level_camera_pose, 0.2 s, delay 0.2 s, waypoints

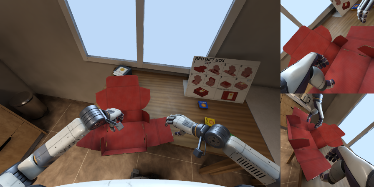R 173 606 260, -22 95 20, -71 -30 64, 51, tips 15 14 125, 21 80 125, 4 80 125, -13 80 122, -28 82 110. L -126 590 276, -1 99 -11, -38 -11 -92, 51, tips 15 -14 124, 21 -80 125, 4 -79 125, -12 -80 121, -27 -82 109. Base. Head 0 50. Camera 708, 0 77 64, 100 0 0
R543652315478595520429470564051t500500500i500500500m500500500r500500500l500500500 L469648319499599489462489408051t500500500i500500500m500500500r500500500l500500500 B500500500 E500500

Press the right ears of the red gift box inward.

L473655320508600496488497401051t500499500i500499501
